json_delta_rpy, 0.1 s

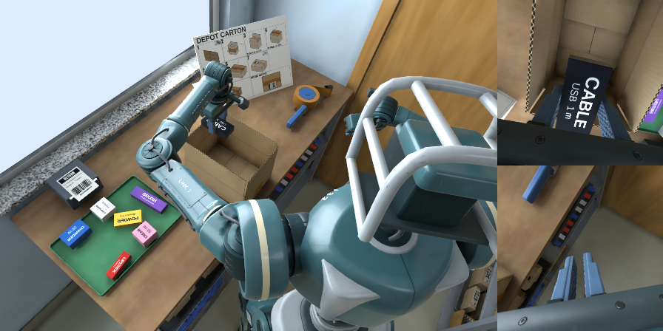R 486 -208 220, 39 -2 -92, -2 -100 2, 12. L 558 232 213, 0 0 -100, -73 69 0, 47. Base. Camera -160 312 1038, 55 -16 -82, -15 -98 9

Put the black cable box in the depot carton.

{"left": {"position": {"x": 0.1, "y": -0.8, "z": -20.4}, "grip": 0.35}}
